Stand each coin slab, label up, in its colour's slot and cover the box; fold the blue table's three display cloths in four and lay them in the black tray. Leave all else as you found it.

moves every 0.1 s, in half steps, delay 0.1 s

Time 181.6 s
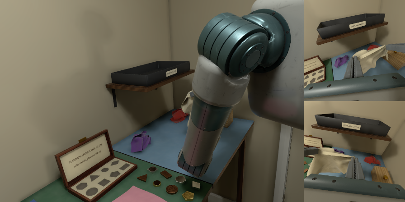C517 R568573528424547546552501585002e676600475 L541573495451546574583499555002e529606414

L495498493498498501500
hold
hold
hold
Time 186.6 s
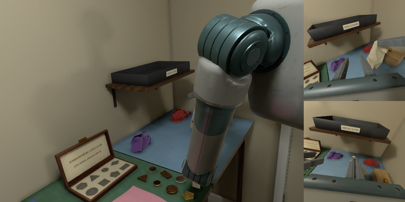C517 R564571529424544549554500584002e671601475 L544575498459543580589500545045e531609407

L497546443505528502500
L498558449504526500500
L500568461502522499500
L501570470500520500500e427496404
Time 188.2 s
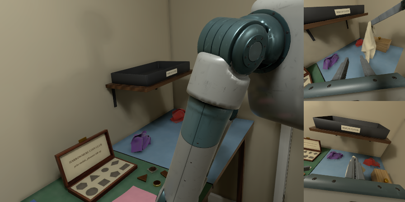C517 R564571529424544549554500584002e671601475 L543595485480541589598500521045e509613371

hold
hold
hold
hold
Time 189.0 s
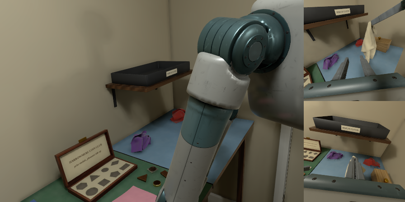C517 R564571529424544549554500584002e671601475 L543595485480541589598500521045e509613371

hold
hold
hold
hold
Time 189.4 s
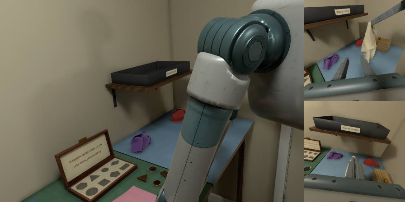C517 R564571529424544549554500584002e671601475 L543595485480541589598500521045e509613371

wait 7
L512494510506504498497
L528490523513508495500
L550484541522512491494
L565478552528514489488e511502511
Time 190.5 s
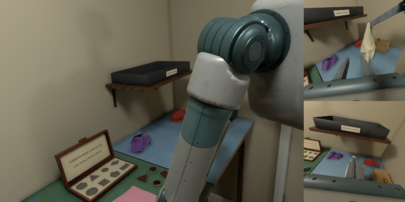C517 R564571529424544549554500584002e671601475 L545594487482538591598499520042e509613372

L576474559533518485500e515502516
L579472562535518484494e516504520
L578474562535520484500
L572474564534520487500
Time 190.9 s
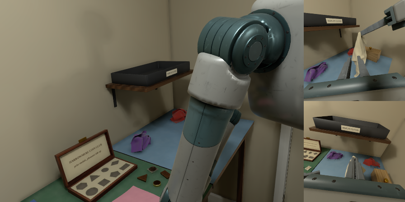C517 R564571529424544549554500584002e671601475 L557591497493523597599488510024e512613374

L559478565528516489500
L546484564522512491500
L531490563
L517494562506504498497e511494556
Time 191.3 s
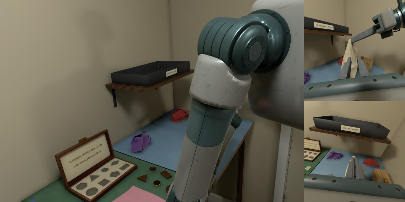C517 R564571529424544549554500584002e671601475 L568587508503506600598480498024e517614379

L509496563e505490562
L504500561e503488559
L503500552e504490550
L500500539e504492537
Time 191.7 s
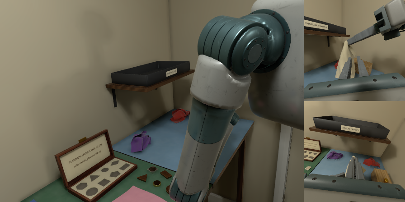C517 R564571529424544549554500584002e671601475 L571587519505503600598480496021e520613388

L500498522e500494523
Le500498511
hold
L499498498
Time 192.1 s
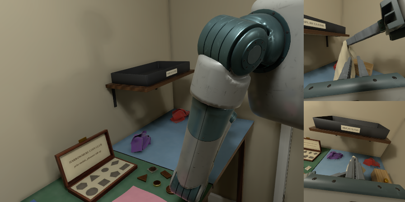C517 R564571529424544549554500584002e671601475 L571587525505504600598480496021e520612392

hold
hold
L500498504
L500498511
L500498522
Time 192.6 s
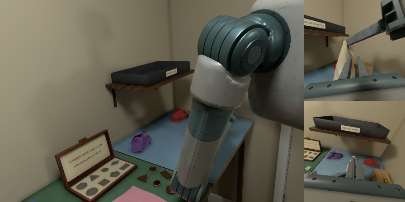C517 R564571529424544549554500584002e671601475 L571587525505504600598480496021e520612393

L501498530
L500498534
L501498536e502490533
L500498534e502488533
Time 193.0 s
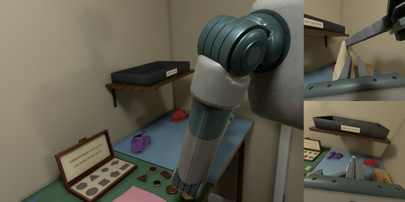C517 R564571529424544549554500584002e671601475 L571587531505504600598480496021e522611397

L500498534e502488533
L503498529e504490528
L500498523e504494522
Le501496515
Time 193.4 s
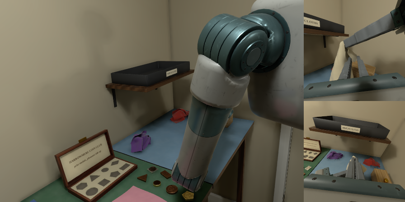C517 R564571529424544549554500584002e671601475 L572587537505504600598480496021e522610402

hold
hold
hold
hold
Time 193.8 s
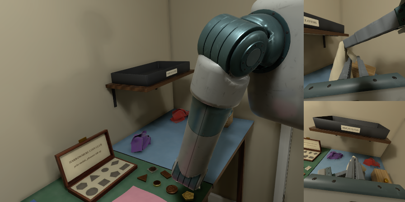C517 R564571529424544549554500584002e671601475 L572587538505504600598480496021e523609403

hold
hold
hold
hold
L499498498502500499490
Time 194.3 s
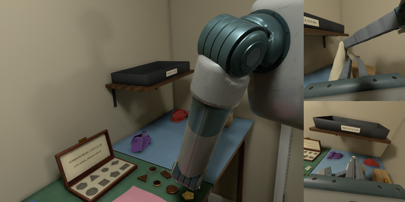C517 R564571529424544549554500584002e671601475 L572587538505504600598480496021e523609403

L499498498502500499490
hold
L500498496500500500500
L500498496500500500494
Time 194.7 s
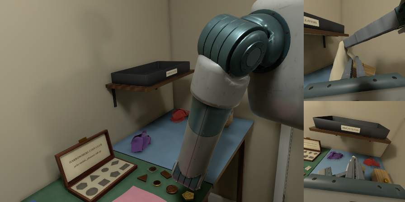C517 R564571529424544549554500584002e671601475 L572588538505503600598479496011e523609403

L500498496500500500494
L499498498500500500494
hold
hold
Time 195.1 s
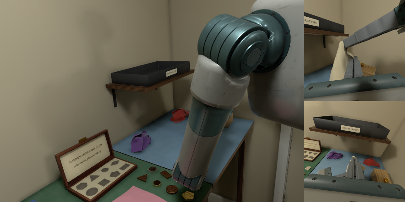C517 R564571529424544549554500584002e671601475 L572588538505503600598479496002e523610403

hold
hold
hold
hold
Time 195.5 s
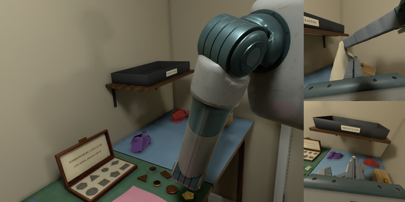C517 R564571529424544549554500584002e671601475 L572588538505503600598479496002e523609403

hold
hold
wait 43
R499498496500500500524
hold
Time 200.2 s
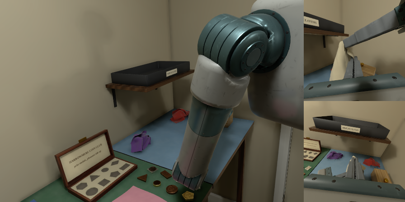C517 R564571529424544549554500584007e671601475 L572588538505503600598479496002e523609403

hold
R499498498
hold
hold
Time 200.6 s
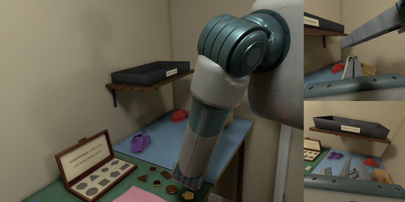C517 R564571529424544549554500584026e671601475 L572588538505503600598479496002e523609403

hold
hold
hold
hold
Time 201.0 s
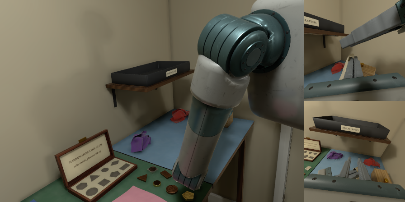C517 R564571529424544549554500584026e671601475 L572588538505503600598479496002e523609403

hold
R514494497 L496496495500500496500
R533490498503498501500 L493494492499500492500
R558484501503496503500 L488492490499500485500
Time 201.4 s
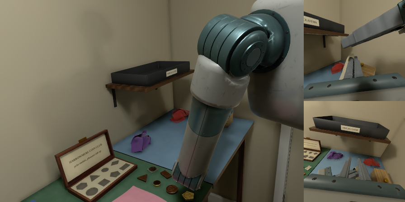C517 R565571529424544549554500584026e672601475 L571587538505503600598478496002e523609403

R576480503504494505500 L485490489499498481500
R581486505505494507500 L482486486501498474500
R575496505505492507500 L480482482500500468500
R562510506504492509500 L474474478499500464500e495504481
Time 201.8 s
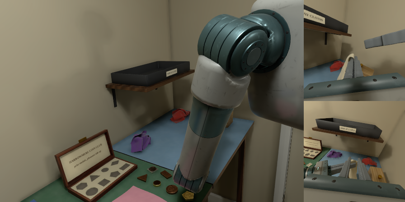C517 R578569530422540547551500586026e687597472 L569586537505504600594466497002e523610401

R552518506504492509500 L472470472499500460500e493504481
R545526506505492509500 L470466471499498458500
R546528508506492510500 L471464470498500456500
R546530508506492510500e566474449 L472462472498500456500
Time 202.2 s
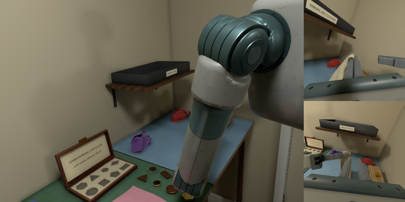C517 R587573531417535544547500588026e703592463 L564581533506504600583445497002e522611397

R543530507506492510500 L472464472499500458500
R538532505506492510500 L473464474501498457500
R534534504505492509500 L473462474501498457500
R528536500504494509500 L475456475498500456500
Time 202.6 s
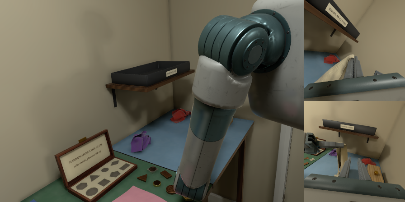C517 R594578533413528540542500591026e714587455 L560575529506504600566425498002e523612394

R520536497503494507500 L475452475498500456500
R512536493502494506500 L475446475499500458500e501498504
R507538491502494506500 L476444477499500458500
R502540489502494506500 L478440476499500458500
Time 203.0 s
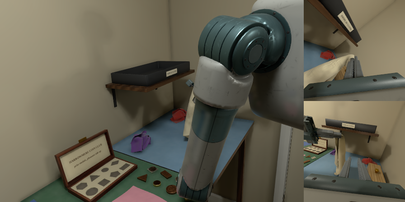C517 R598585533410524537538500592026e720582452 L555567525507504600545411500002e524613392

R499542485502494506500 L481440477498500456500
R499540485501494504500 L481440477496500456500
R498540484501494504500 L479442478497500458500
R496540484501494504500 L479440478499500458500
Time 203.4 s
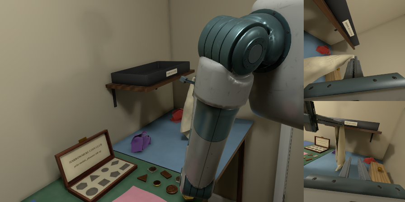C517 R598592531408521534535500594026e721583449 L552558521509504600520402502002e526613395

R496540484502494506500 L479444478499500458500e518494525
R497534486502494506500 L482452481499500464500e514494525
R498526490 L487462483498500473500e510494522
R499514492503496501500 L492476490500500483500e509496513
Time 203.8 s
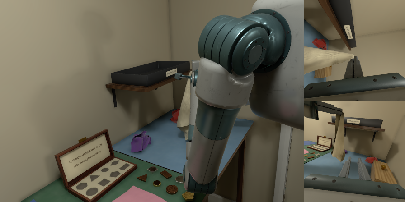C517 R597599529407517531532501595026e717588444 L549549518510504599497400504002e530612399

Le507498508
L499494496
hold
hold
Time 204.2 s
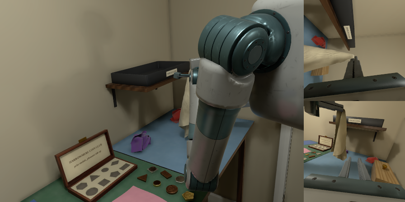C517 R597600528406517530530500595026e715590443 L548547518510503599492400504002e531612400

hold
hold
hold
hold
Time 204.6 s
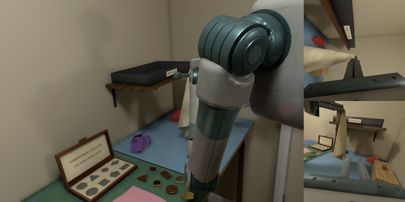C517 R597600528406517530530500595026e715590443 L548547518510503599492400504002e531612400

hold
hold
hold
hold
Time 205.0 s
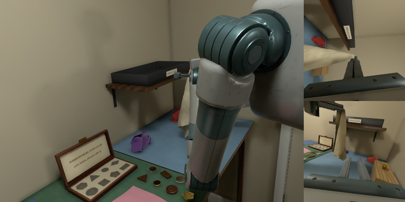C517 R597600528406517530530500595026e715590443 L548547518510503599492400504002e531612400

hold
hold
hold
hold
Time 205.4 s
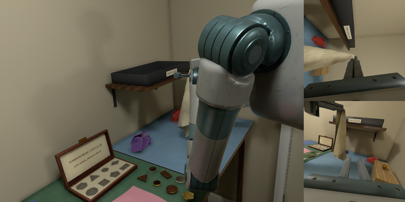C517 R597600528406517530530500595026e715590443 L548547518510503599492400504002e531612400

hold
hold
hold
hold
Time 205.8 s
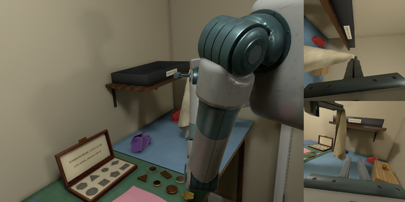C517 R597600528406517530530500595026e715590443 L548547518510503599492400504002e531612400

hold
hold
hold
hold
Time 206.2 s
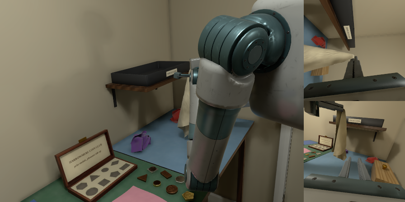C517 R597600528406517530530500595026e715590443 L548547518510503599492400504002e531612400

hold
hold
hold
hold
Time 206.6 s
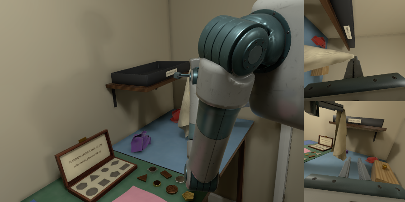C517 R597600528406517530530500595026e715590443 L548547518510503599492400504002e531612400

hold
hold
hold
hold
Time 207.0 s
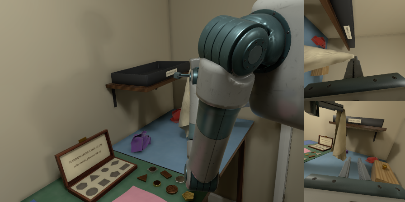C517 R597600528406517530530500595026e715590443 L548547518510503599492400504002e531612400

hold
R497498497 L499498503499498498500
R494498496499500498500 L499498509500496496500
R489500494 L498498518502492493500
R486500492499500496500 L500500523501488491500
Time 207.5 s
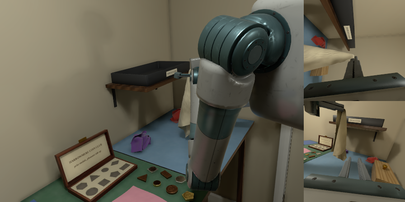C517 R597600528406517530530500595026e715590443 L548547519508503600491401504002e532612401

L500498517e518496514
Le470494511
Le428490508
L497498497e416488509
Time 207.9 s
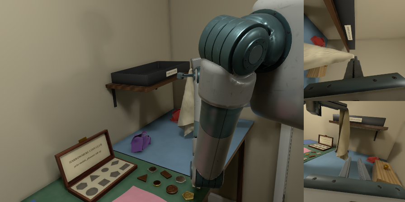C517 R596601528406519530530500595026e716589445 L548547522504503600487401503002e536611403

L497498499e421484511
R493498494500498500500 L501500508500496496500e463490514
R491500493499498498500 L501500519502490493500e513496517
R486500491 L502498527500486489500
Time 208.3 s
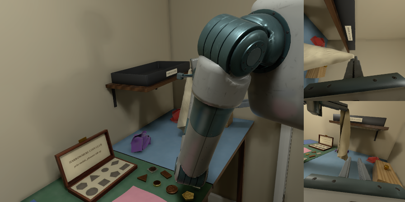C517 R595601527406519529530500595026e716589445 L548547523502503600486401503002e524609405

R486498491500498496500 L503500529500486489500
R484498491500498496500 L500500528502486489500e555496520
R484498491 L499500526502486489500e538494520
L498498518502490493500e497490520
